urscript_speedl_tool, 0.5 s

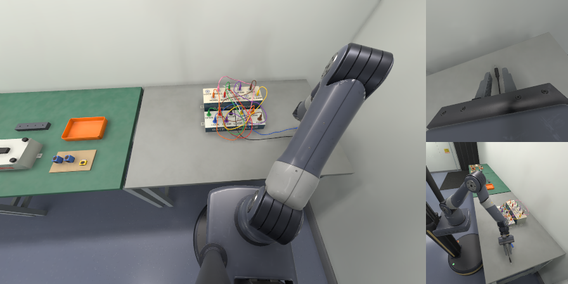R 544 671 443, 75 67 0, 1 0 -100, 26. Base. Camera 740, 0 87 50, 100 0 0

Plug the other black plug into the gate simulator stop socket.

speedl(in_tool([-0.012, 0.001, 0.019, 0.00, 0.00, 0.00]), a=5)
rq_move(196)
set_base([0.000, 0.000, 0.000])
